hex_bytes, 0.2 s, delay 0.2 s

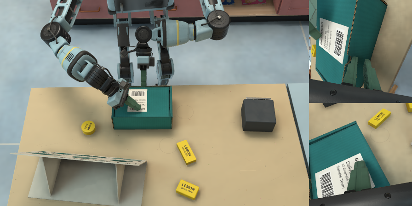R -86 1322 915, 70 70 -17, -22 -1 -97, 0. L -63 1356 1052, -1 72 -69, 0 69 72, 14. Base. Camera 1427, -1 82 58, 100 1 0

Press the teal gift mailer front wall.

7E373F7EA800800800FFD800800800800800800DF6800800800
